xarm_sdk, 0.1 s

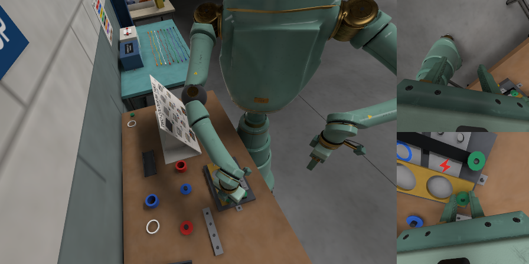R 518 -87 56, 0 0 -100, 49 87 0, 25. L 337 225 142, -1 0 -100, 84 -54 0, 66. Base. Camera 802 -66 806, -61 -23 -76, -24 97 -10
right.set_servo_cartesian([518.1, -86.9, 55.7, 180.0, 0.2, 150.5])
right.set_gripper_position(194)
left.set_servo_cartesian([337.2, 224.7, 142.2, -179.8, 0.2, 57.4])
left.set_gripper_position(508)
base.move(0.0, 0.0, 0.0)

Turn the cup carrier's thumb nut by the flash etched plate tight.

right.set_servo_cartesian([517.8, -86.1, 55.3, 180.0, 0.2, 122.5])
right.set_gripper_position(2)
left.set_servo_cartesian([337.3, 225.0, 142.2, -179.8, 0.2, 57.4])
